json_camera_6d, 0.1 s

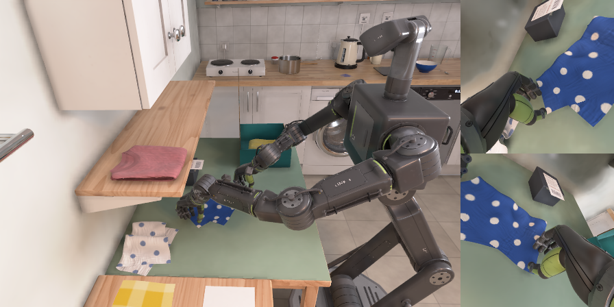R 56 145 1257, 3 86 51, -78 -30 55, 30, tips 15 24 125, 21 69 125, 4 69 126, -13 69 121, -28 71 109. L -128 231 1123, 3 87 50, 68 35 -65, 29, tips 15 -25 124, 21 -69 125, 4 -69 125, -12 -69 121, -28 -72 109. Base. Camera 1625, -3 -86 -51
{"right": {"position": [0.056, 0.145, 1.257], "rotation": [-0.630, 0.413, -0.658, -0.776, -0.304, 0.552], "gripper": 0.030, "thumb": [0.015, 0.024, 0.125], "index": [0.021, 0.069, 0.125], "middle": [0.004, 0.069, 0.126], "ring": [-0.013, 0.069, 0.121], "little": [-0.028, 0.071, 0.109]}, "left": {"position": [-0.128, 0.231, 1.123], "rotation": [0.734, -0.361, 0.575, 0.678, 0.348, -0.647], "gripper": 0.029, "thumb": [0.015, -0.025, 0.124], "index": [0.021, -0.069, 0.125], "middle": [0.004, -0.069, 0.125], "ring": [-0.012, -0.069, 0.121], "little": [-0.028, -0.072, 0.109]}, "base": [0.000, 0.000, 0.000]}

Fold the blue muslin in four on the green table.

{"right": {"position": [0.065, 0.151, 1.261], "rotation": [-0.609, 0.421, -0.672, -0.793, -0.292, 0.535], "gripper": 0.030, "thumb": [0.015, 0.024, 0.125], "index": [0.021, 0.069, 0.125], "middle": [0.004, 0.069, 0.126], "ring": [-0.013, 0.068, 0.121], "little": [-0.028, 0.071, 0.109]}, "left": {"position": [-0.120, 0.237, 1.128], "rotation": [0.735, -0.357, 0.577, 0.678, 0.354, -0.644], "gripper": 0.029, "thumb": [0.015, -0.025, 0.124], "index": [0.021, -0.068, 0.125], "middle": [0.004, -0.069, 0.125], "ring": [-0.012, -0.070, 0.122], "little": [-0.027, -0.072, 0.109]}, "base": [0.000, 0.000, 0.000]}
